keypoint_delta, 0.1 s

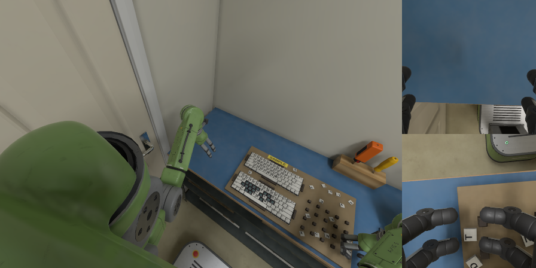R 569 751 37, -14 97 -18, -77 0 63, 21, tips 18 -18 130, 18 19 130, -18 18 131, -18 -19 130. L -6 652 485, 12 98 17, 81 0 -58, 126, tips 18 74 147, 18 -74 147, -18 -74 147, -18 74 147. Base. Camera 786, 0 75 66, 100 0 0

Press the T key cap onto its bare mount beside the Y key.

R500508500496500502503499496t500500500i500500500m500500500r500500500 L500500500 B500500500
